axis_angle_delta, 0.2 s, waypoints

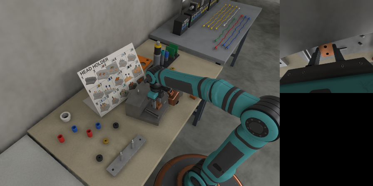R 479 121 55, -8 -6 -99, 56 -83 1, 40. Base. Camera -211 488 949, 65 -24 -72, -35 -94 1

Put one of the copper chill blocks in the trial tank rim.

position: 0.0 0.0 -0.2; rotation: 0.41 -0.90 0.17 0.1; gripper: 3.0
base: 0.0 0.0 0.0
